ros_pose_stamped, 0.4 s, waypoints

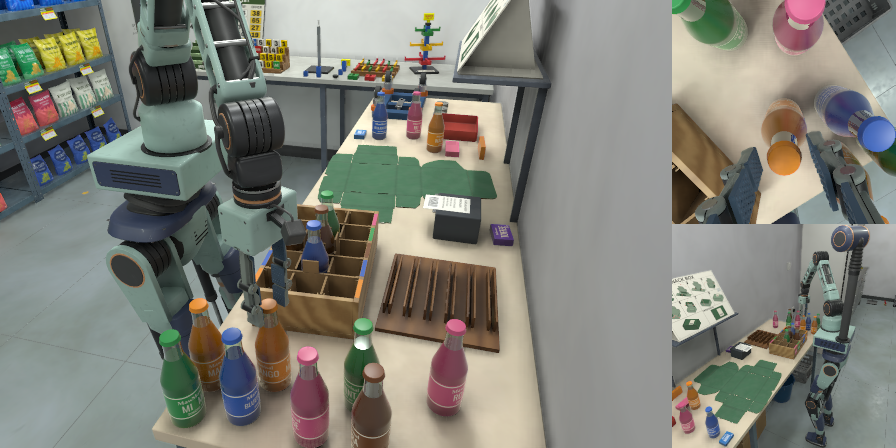R 371 -339 177, 0 0 -100, -34 -94 0, 45. Base. Camera 617 -853 655, -22 83 -52, 97 26 0
pose: {position: {x: 0.3711, y: -0.3387, z: 0.1768}, orientation: {x: -0.985, y: 0.173, z: 0.001, w: 0.000}}
gripper: {position: 0.0453}
base: {forward: 0.0000, left: 0.0000, turn_left: 0.000}

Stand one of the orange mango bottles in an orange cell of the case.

pose: {position: {x: 0.3712, y: -0.3386, z: 0.1727}, orientation: {x: -0.985, y: 0.173, z: 0.001, w: 0.000}}
gripper: {position: 0.0109}
base: {forward: -0.0006, left: 0.0000, turn_left: 0.000}
